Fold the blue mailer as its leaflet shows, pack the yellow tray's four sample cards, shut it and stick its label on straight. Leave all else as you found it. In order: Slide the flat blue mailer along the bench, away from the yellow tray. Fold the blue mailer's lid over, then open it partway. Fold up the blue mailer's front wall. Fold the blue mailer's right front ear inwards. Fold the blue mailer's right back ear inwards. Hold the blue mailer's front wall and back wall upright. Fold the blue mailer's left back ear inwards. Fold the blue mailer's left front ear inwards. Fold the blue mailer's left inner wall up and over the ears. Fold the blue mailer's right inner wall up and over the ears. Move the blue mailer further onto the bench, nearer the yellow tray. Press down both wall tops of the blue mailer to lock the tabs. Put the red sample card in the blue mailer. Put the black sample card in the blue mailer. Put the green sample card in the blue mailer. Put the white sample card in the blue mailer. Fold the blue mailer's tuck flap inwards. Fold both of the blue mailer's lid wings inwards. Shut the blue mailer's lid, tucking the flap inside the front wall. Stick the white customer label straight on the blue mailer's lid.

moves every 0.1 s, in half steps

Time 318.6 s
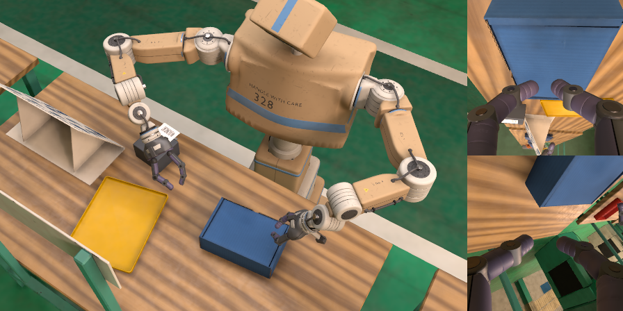C554 R451818462545561435584446508023t500480646i500519646e405774561 L529827423452583527459506409010t500513646i500486647e612763430

R465488615504542456500 L528492461493498500500t500495500i500505500
R468490616503540455500e549450649 L528494461493498500500t500495500i500505500
R467492614503540458500e565444637 L528494461492498499500t500495500i500505500
R467494614501542459500e580446620 L526494462492498499500t500498500
R470496612502540460500e586448598 L526494462492498499500t500493497i500511495
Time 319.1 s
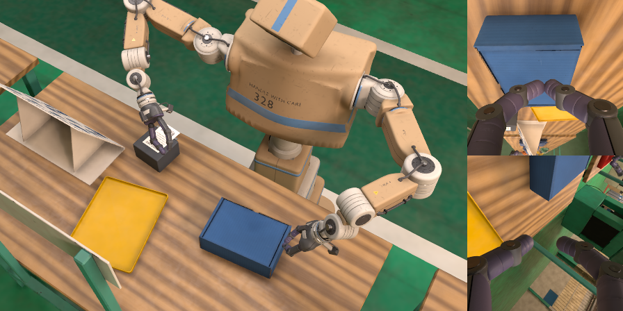C554 R441815492537546419553418477023t500480646i500519646e420760602 L536826412452585520461500408000t500507646i500492647e615761430

R470496612502538460500e592454586 L528496461492496499500t500484492i500524487
R469496614504536462500e596460572 L527496459492496499500t500482490i500526484
R471498616503534465500 L527496459493498500500t500489495i500517492
R475498608503532468500 L525498463493498500500t500497498i500506497
R486498567501518479500 L516498478t500499499i500503499
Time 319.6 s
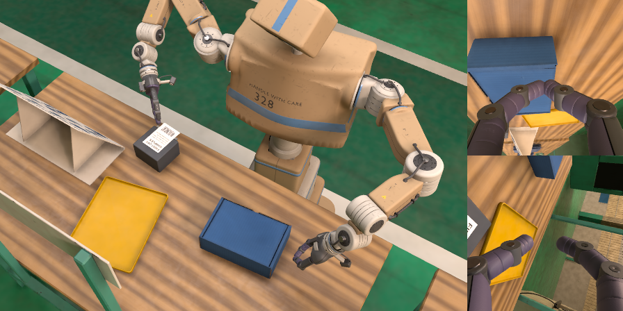C554 R432814522522538410512407464023t500480646i500519646e446749620 L543825401451586514463494407000t500506646i500494646e616759431

Lt500499499
R498502501500500500500 Li500503498
R500500500
hold
hold
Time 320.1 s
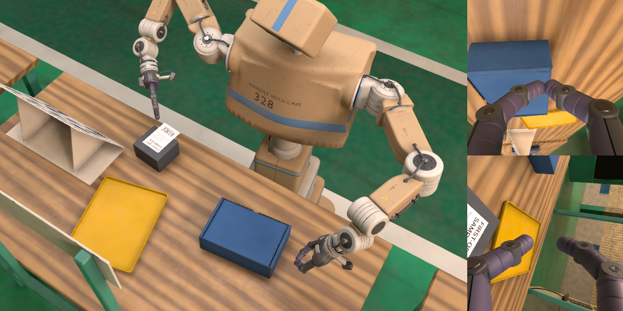C554 R432815525521537409508407464023t500480646i500519646e448749621 L543826400452587513463493407000t500507646i500493646e615759431

Lt500498499
L504498502
L507498500
hold
hold
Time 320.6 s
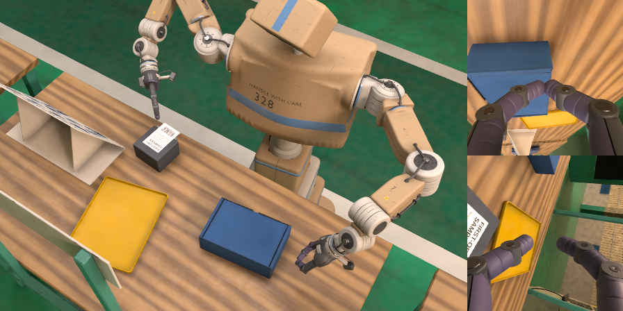C554 R432815525521537410508407464023t500480646i500519646e448749621 L544826400452587513463493407000t500507646i500493646e616759431

hold
B499500498
B490499487
B477499470
B466498456
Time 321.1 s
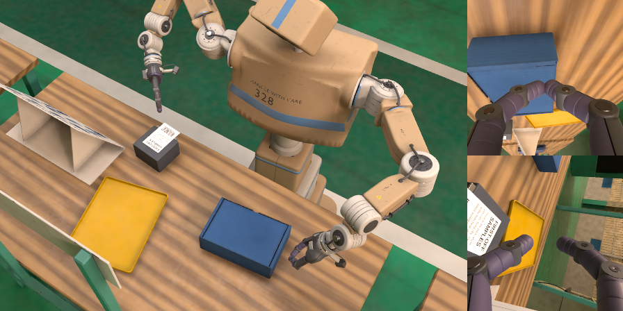C554 R433815537515537409506407463023t500480646i500519646e454748630 L538826405452587516458493410000t500507646i500493646e614759432

B463498452
B469498459
B482499475
hold
L499504488500500500500
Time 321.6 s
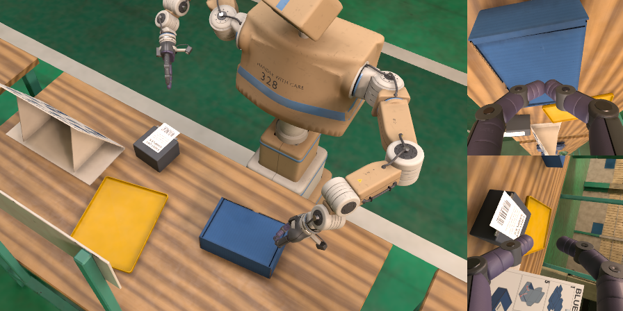C554 R438815559506537407503407463023t500480646i500519646e469749651 L529825418454587520449493414000t500507645i500493646e605759437

hold
hold
R505496509500500500500
hold
hold
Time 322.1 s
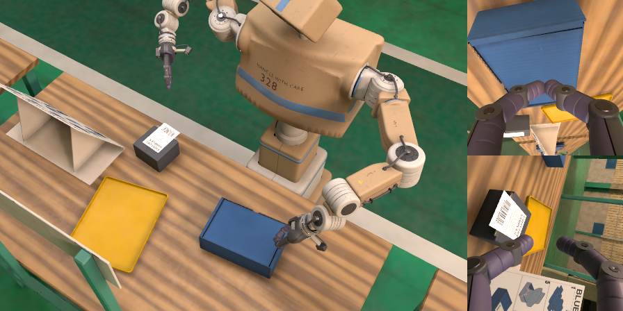C554 R438815559506537407503407463023t500480646i500519646e469748651 L529825418454587520449493414000t500507645i500493646e605759437

hold
Re485486491
Re471466479
Re460456471 Li500503499
Re455458464
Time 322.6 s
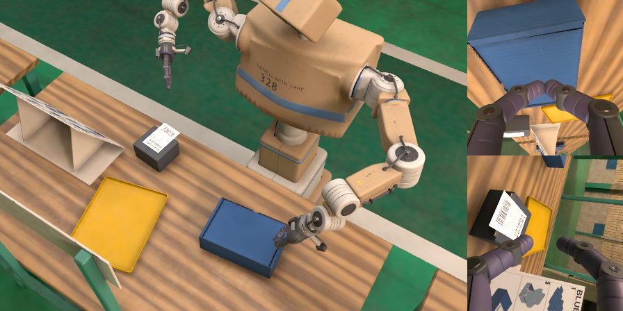C554 R438815559507538408503407462023t500480646i500519646e464742647 L529825417454587520449493414000t500507645i500493646e605759436

Re452462461
Re452468461
Re453474458
Re451480457
Re453484455
